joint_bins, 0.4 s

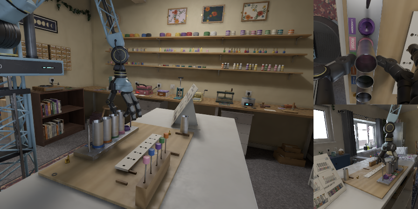R joints -29 40 2 122 -4 18 29, 526 274 145, 0 0 -100, 100 8 0, 37, tips 0 -31 175, 30 94 176, 0 29 178, -30 95 176. Torso joints 691. Base. Camera 1042 -391 369, -42 88 -21, 90 44 5

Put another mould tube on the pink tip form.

128 131 128 127 128 126 128 38 128 128 128 128 128 128 128 128 128 128 128 128 128 128 128 128
